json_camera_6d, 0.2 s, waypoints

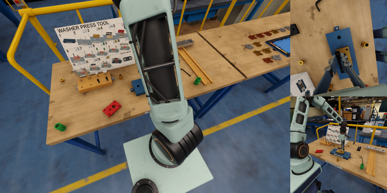R 61 -154 723, 0 53 85, 34 79 -50, 16. Base. Camera 625, 0 -53 -85
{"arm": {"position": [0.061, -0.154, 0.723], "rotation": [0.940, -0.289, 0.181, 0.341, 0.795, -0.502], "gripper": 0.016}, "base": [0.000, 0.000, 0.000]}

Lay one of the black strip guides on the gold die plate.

{"arm": {"position": [0.061, -0.152, 0.725], "rotation": [0.940, -0.289, 0.182, 0.341, 0.795, -0.502], "gripper": 0.009}, "base": [0.000, 0.000, 0.000]}
